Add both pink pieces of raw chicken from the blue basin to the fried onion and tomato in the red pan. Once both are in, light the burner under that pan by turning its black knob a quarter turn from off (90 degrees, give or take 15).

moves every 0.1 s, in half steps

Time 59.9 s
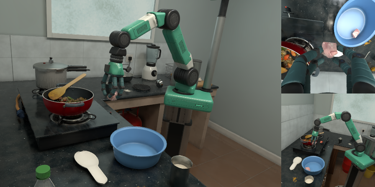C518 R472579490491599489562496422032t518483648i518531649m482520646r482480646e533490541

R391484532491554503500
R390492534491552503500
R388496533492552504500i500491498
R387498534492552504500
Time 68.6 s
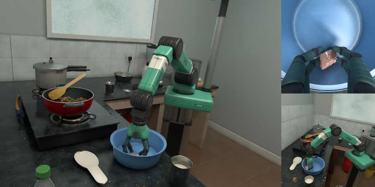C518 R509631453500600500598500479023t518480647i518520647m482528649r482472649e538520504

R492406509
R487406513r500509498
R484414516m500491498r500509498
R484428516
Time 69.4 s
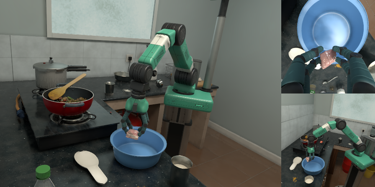C518 R505606457500600500598500479023t518480647i518520647m482527649r482473649e540506513

hold
R497496501500502500500
R485480511498512499500
R466460525497522501500
R450440538497534501500
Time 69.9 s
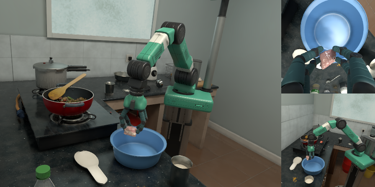C518 R502602459500600499596500472023t518480647i518520647m482527649r482474649e539504516

R440430546496540502500
R433428549496544502500
R428432552496546502500
R426440556496548502500
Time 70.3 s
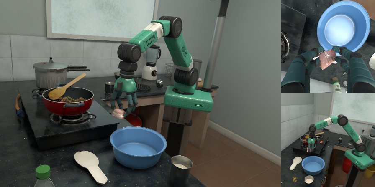C518 R489588469498600497583500445023t518480647i518520647m482527649r482474649e535498525

R422448558496548502500
R418458560496548502500
R414466562496546502500
R413476564496546502500
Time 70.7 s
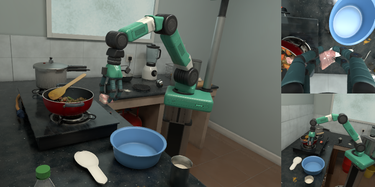C518 R472579481495600495560498420023t518480647i518520647m482527649r482474649e530496533

R412484566496546502500m500491498
R413494564497546501500
R412498566497544501500
R410502564498544503500
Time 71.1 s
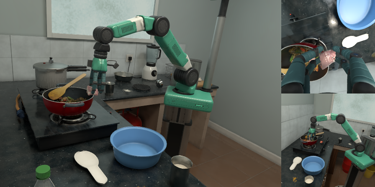C518 R454577495493600494531496405023t518480647i518520647m482527649r482474649e521500539

R410500567498544503500
R410502564496544502500
R410506564496544502500
R414522562497542501500
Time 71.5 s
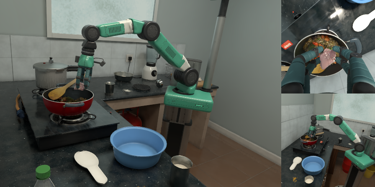C518 R436578508490599494500494400023t518480647i518520647m482527649r482474649e510508545

R423540556499538497500
R445570538502526494500
R469592520504514491500
R489592505504506491500
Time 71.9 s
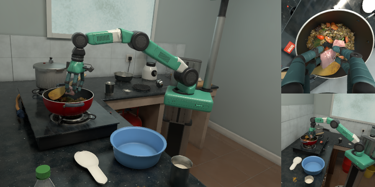C518 R424591517493600497480496402023t518480647i518520647m482527649r482474649e499523546

R497578501505502493500
R500560500502500497500
R500544500
R500522500
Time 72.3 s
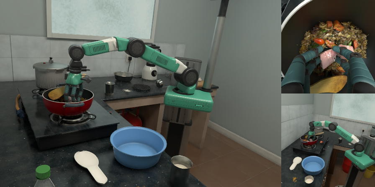C518 R424604517497600499479498402023t518480647i518519647m482527649r482474649e495530545

hold
hold
hold
hold
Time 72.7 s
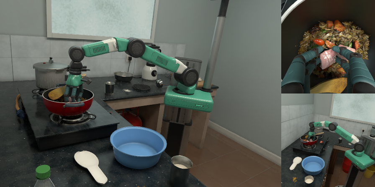C518 R424605517497600498479498402023t518480647i518519646m482527649r482474649e495530545

R500498500t500493500i500508500m500499497r500500497
R500496500t500484500i500520500m500510497r500489497
R500494500i500522499m500511496r500488496
R500492500i500519499m500510497r500490497
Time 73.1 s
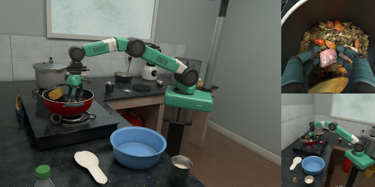C518 R424604517497600498479498402051t518467647i518534647m482534646r482466646e496530545

R500490500i500512499m500504500r500497500
R500482500i500500501m500500501r500501501
R500462500499500504500i500494501
R500440500497500508500m500498501r500502501
